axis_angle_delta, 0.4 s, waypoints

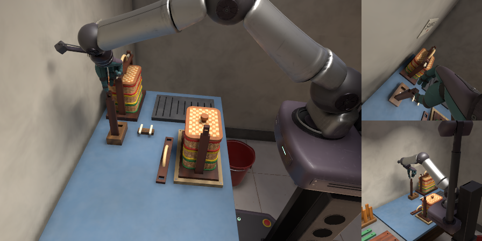R 713 -139 268, 0 0 -100, 16 -99 0, 22, tips 15 28 125, 24 65 126, 7 65 125, -10 40 66, -21 39 60. Base. Camera 398 548 717, 6 -77 -63, -99 -13 6

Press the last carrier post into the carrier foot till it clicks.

position: 0.0 0.0 -6.4; rotation: 0.75 -0.65 0.07 0.5; gripper: 2.2; thumb: 0.0 0.0 0.0; index: 0.0 0.1 0.0; middle: 0.0 0.0 0.0; ring: 0.0 0.0 0.0; little: 0.0 0.0 0.0
